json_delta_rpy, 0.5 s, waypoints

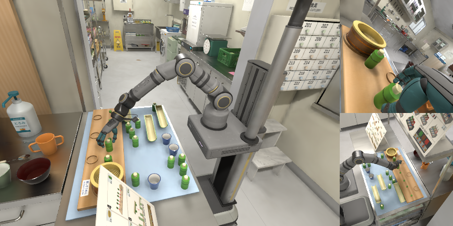R 621 42 70, 14 14 -98, 79 58 20, 46, tips 12 10 104, 18 69 105, 3 69 105. Base. Camera 534 706 651, -25 -81 -54, -97 25 6

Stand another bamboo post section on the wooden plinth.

{"arm": {"position": {"x": -29.5, "y": 56.5, "z": 43.6}, "rotation": {"roll": 0.2, "pitch": -0.7, "yaw": 8.6}, "grip": 0.59, "thumb": {"thumb_x": 0.0, "thumb_y": -0.7, "thumb_z": 0.0}, "index": {"index_x": 0.0, "index_y": 0.6, "index_z": 0.0}, "middle": {"middle_x": 0.0, "middle_y": 0.6, "middle_z": 0.0}}, "base": {"forward": 0.2, "left": 0.2, "turn_left": 0.0}}
